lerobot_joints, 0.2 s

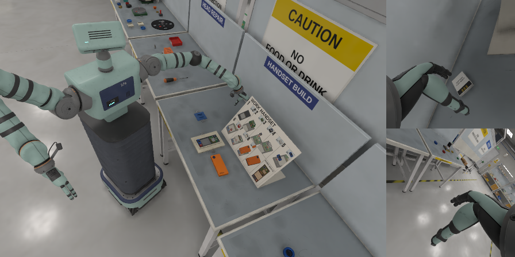R joints 20 147 -51 142 32 -5 98, 307 -411 209, 0 0 -100, 100 0 0, 81, tips 13 -10 103, 18 89 104, 3 90 105. L joints 24 84 -37 62 90 -42 36, 456 689 61, 0 0 -100, -83 -56 0, 79, tips 12 7 104, 18 -83 105, 4 -85 105. Torso joints 270. Base. Camera 885 -397 1041, -40 52 -75, 73 67 8
{"right_j1.pos": 20.1, "right_j2.pos": 147.2, "right_j3.pos": -50.9, "right_j4.pos": 141.6, "right_j5.pos": 31.6, "right_j6.pos": -4.8, "right_j7.pos": 97.8, "right_grip.pos": 100, "right_thumb_x.pos": 12.6, "right_thumb_y.pos": -10.3, "right_thumb_z.pos": 103.3, "right_index_x.pos": 17.8, "right_index_y.pos": 89.0, "right_index_z.pos": 104.3, "right_middle_x.pos": 3.4, "right_middle_y.pos": 89.6, "right_middle_z.pos": 105.3, "left_j1.pos": 24.5, "left_j2.pos": 83.9, "left_j3.pos": -36.9, "left_j4.pos": 62.1, "left_j5.pos": 89.8, "left_j6.pos": -41.8, "left_j7.pos": 35.8, "left_grip.pos": 98, "left_thumb_x.pos": 12.4, "left_thumb_y.pos": 7.5, "left_thumb_z.pos": 104.1, "left_index_x.pos": 17.8, "left_index_y.pos": -83.5, "left_index_z.pos": 105.5, "left_middle_x.pos": 3.6, "left_middle_y.pos": -85.4, "left_middle_z.pos": 105.3, "t1.pos": 269.8, "forward.pos": 0.0, "left.pos": 0.0, "turn_left.pos": 0.0}

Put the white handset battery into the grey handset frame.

{"right_j1.pos": 19.9, "right_j2.pos": 147.1, "right_j3.pos": -50.8, "right_j4.pos": 141.5, "right_j5.pos": 31.6, "right_j6.pos": -4.9, "right_j7.pos": 97.8, "right_grip.pos": 100, "right_thumb_x.pos": 12.6, "right_thumb_y.pos": -10.3, "right_thumb_z.pos": 103.3, "right_index_x.pos": 17.8, "right_index_y.pos": 89.0, "right_index_z.pos": 104.3, "right_middle_x.pos": 3.4, "right_middle_y.pos": 89.6, "right_middle_z.pos": 105.3, "left_j1.pos": 30.4, "left_j2.pos": 77.5, "left_j3.pos": -36.6, "left_j4.pos": 51.7, "left_j5.pos": 90.7, "left_j6.pos": -43.6, "left_j7.pos": 28.2, "left_grip.pos": 87, "left_thumb_x.pos": 12.4, "left_thumb_y.pos": 1.6, "left_thumb_z.pos": 104.5, "left_index_x.pos": 18.0, "left_index_y.pos": -81.1, "left_index_z.pos": 104.9, "left_middle_x.pos": 3.6, "left_middle_y.pos": -80.4, "left_middle_z.pos": 105.3, "t1.pos": 269.7, "forward.pos": 0.0, "left.pos": 0.0, "turn_left.pos": 0.0}
